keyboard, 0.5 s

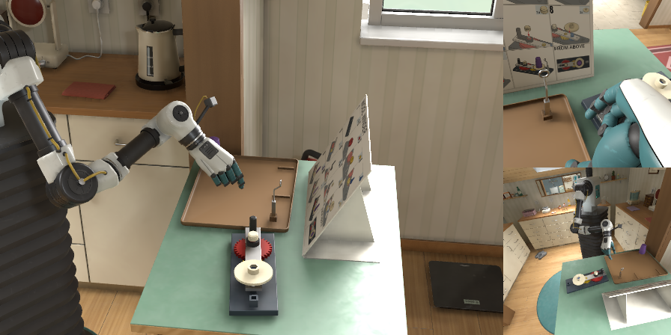R -51 995 1658, 30 91 28, 68 0 -74, 35, tips 15 12 124, 15 81 125, 6 43 74, -10 40 66, -21 39 60. Base. Camera 1130, 0 50 87, 100 0 0

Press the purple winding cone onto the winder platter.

> a22 w112 q22
